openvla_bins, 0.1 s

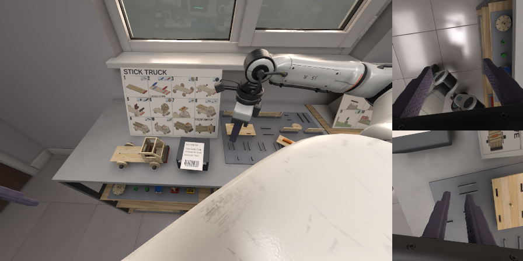R 146 19 504, 0 66 75, 39 -69 61, 25. L -404 210 283, 0 67 74, 3 -74 67, 86. Base. Head -33 49. Camera 499, 0 -66 -75

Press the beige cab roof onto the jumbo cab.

150 128 131 128 132 133 48 128 128 128 128 128 128 172 128 128 128 128 128
